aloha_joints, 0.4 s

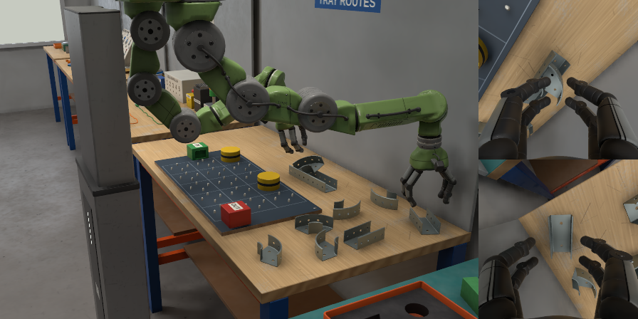R joints 16 39 27 28 145 109 -26, 663 -360 905, 8 -2 -100, -90 42 -8, 70, tips 18 -43 147, 18 43 147, -18 43 147, -18 -43 147. L joints -13 -10 39 91 135 120 10, 542 114 933, 40 -1 -92, 71 64 30, 24, tips 19 20 147, 18 -20 147, -18 -20 147, -18 20 147. Torso joints 750. Base. Camera -325 -1295 1475, 39 86 -34, 91 -42 -2
[-0.220, -0.168, 0.688, 1.580, 2.348, 2.093, 0.172, 0.19, 0.019, 0.020, 0.147, 0.018, -0.020, 0.147, -0.018, -0.020, 0.147, -0.018, 0.020, 0.147, 0.272, 0.687, 0.464, 0.496, 2.534, 1.899, -0.450, 0.55, 0.018, -0.043, 0.147, 0.018, 0.043, 0.147, -0.018, 0.043, 0.147, -0.018, -0.043, 0.147, 0.750, 0.000, 0.000, 0.000]

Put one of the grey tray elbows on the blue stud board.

[-0.237, -0.133, 0.610, 1.602, 2.392, 1.967, 0.434, 0.19, 0.019, 0.020, 0.147, 0.018, -0.020, 0.147, -0.018, -0.020, 0.147, -0.018, 0.021, 0.147, 0.272, 0.686, 0.465, 0.496, 2.533, 1.901, -0.450, 0.56, 0.018, -0.043, 0.147, 0.018, 0.043, 0.147, -0.018, 0.043, 0.147, -0.018, -0.043, 0.147, 0.750, 0.000, 0.000, 0.000]
